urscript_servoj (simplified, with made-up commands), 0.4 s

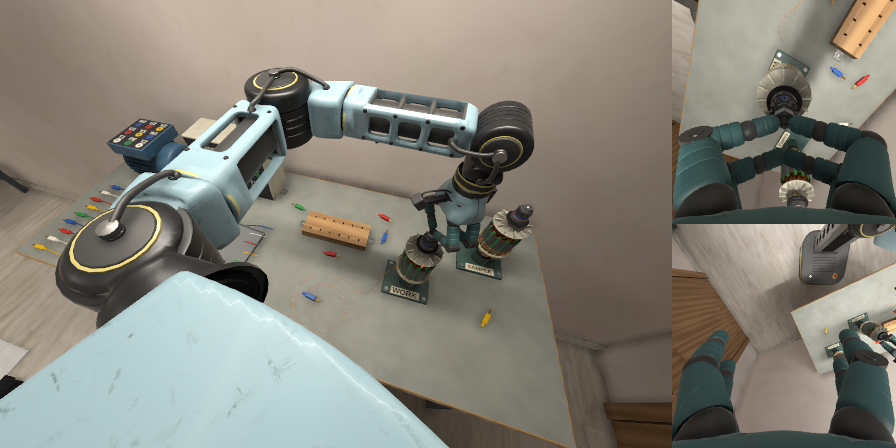R joints 24 144 4 91 -33 115 95, 273 -389 589, 0 0 -100, 0 100 0, 112, tips 19 -66 131, 19 66 131, -19 66 131, -19 -66 131. L joints 90 31 -87 102 -90 92 122, 450 77 234, 0 0 -100, 62 78 0, 7, tips 19 11 109, 19 -12 109, -19 -6 107, -19 6 107. Torso joints 774. Base. Head 42 54. Camera 107 48 645, 43 39 -81, 67 -74 0
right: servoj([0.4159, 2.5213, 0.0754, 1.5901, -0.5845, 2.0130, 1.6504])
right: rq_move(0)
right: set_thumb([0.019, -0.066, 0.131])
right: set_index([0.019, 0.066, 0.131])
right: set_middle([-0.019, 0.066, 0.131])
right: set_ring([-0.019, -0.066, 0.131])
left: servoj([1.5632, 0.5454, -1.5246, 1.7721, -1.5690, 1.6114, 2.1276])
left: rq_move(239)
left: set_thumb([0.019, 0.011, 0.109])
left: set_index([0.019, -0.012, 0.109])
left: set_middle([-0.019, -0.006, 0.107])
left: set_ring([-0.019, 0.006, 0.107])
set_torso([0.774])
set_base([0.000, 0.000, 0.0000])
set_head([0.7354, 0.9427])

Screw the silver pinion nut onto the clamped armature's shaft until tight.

right: servoj([0.4151, 2.5218, 0.0760, 1.5892, -0.5840, 2.0133, 1.6503])
left: servoj([1.5522, 0.5509, -1.5175, 1.8406, -1.5771, 1.6128, 1.1442])
left: rq_move(255)
left: set_thumb([0.019, 0.007, 0.106])
left: set_index([0.019, -0.005, 0.105])
left: set_middle([-0.019, -0.002, 0.104])
left: set_ring([-0.019, 0.002, 0.105])
set_base([0.000, 0.000, -0.0001])
set_head([0.7328, 0.9419])
